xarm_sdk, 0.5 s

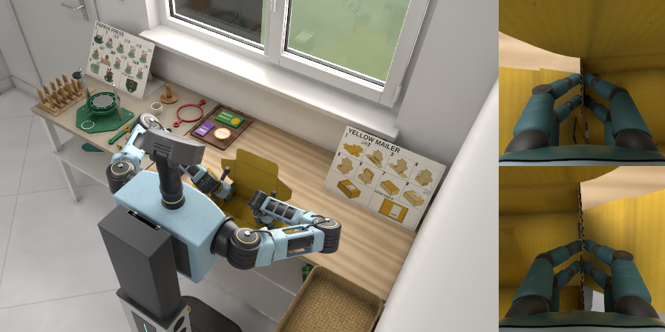R 435 -113 42, 39 1 -92, 3 -100 0, 0, tips 18 -5 129, 19 8 130, -19 6 131, -19 -7 131. L 463 101 49, 59 -1 -81, -2 -100 0, 0, tips 18 6 131, 19 -7 131, -19 -6 130, -19 7 130. Base. Camera -531 -607 1492, 59 36 -72, 55 -84 3
right.set_servo_cartesian([435.4, -112.7, 42.3, 180.0, -22.7, 2.0])
right.set_gripper_position(0)
right.move_thumb(17.6, -4.6, 129.4)
right.move_index(18.6, 8.3, 130.3)
right.move_middle(-18.6, 6.3, 130.9)
right.move_ring(-18.6, -7.2, 130.7)
left.set_servo_cartesian([462.6, 100.6, 48.7, 179.9, -36.0, -1.1])
left.set_gripper_position(0)
left.move_thumb(18.4, 6.2, 130.7)
left.move_index(18.6, -7.3, 130.8)
left.move_middle(-18.6, -6.4, 130.4)
left.move_ring(-18.6, 7.2, 130.5)
base.move(0.0, 0.0, 0.0)

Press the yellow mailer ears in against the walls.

right.set_servo_cartesian([475.8, -138.0, 33.5, 180.2, -22.3, 0.6])
right.move_thumb(18.3, 5.5, 125.1)
right.move_index(18.6, -10.9, 121.5)
right.move_middle(-18.6, -12.3, 120.9)
right.move_ring(-18.6, 10.1, 121.6)
left.set_servo_cartesian([505.0, 75.1, 47.3, 180.0, -35.7, -2.5])
left.move_thumb(18.4, -3.9, 126.0)
left.move_index(18.6, 12.3, 120.0)
left.move_middle(-18.6, 11.6, 120.4)
left.move_ring(-18.6, -11.1, 120.4)
base.move(0.0, -0.1, 0.0)
